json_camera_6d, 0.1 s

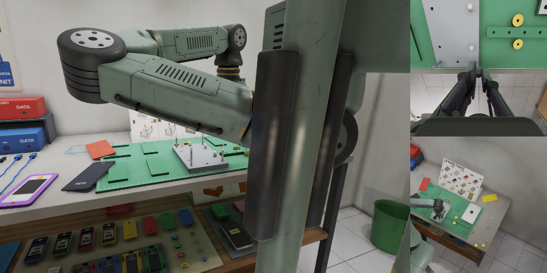R 61 -23 661, -1 96 29, 93 -9 35, 9. Base. Camera 284, 1 -96 -28
{"arm": {"position": [0.061, -0.023, 0.661], "rotation": [-0.359, -0.270, 0.893, 0.933, -0.092, 0.347], "gripper": 0.009}, "base": [0.000, 0.000, 0.000]}

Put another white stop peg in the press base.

{"arm": {"position": [0.021, 0.002, 0.645], "rotation": [-0.360, -0.266, 0.894, 0.933, -0.087, 0.349], "gripper": 0.006}, "base": [0.000, 0.000, 0.000]}
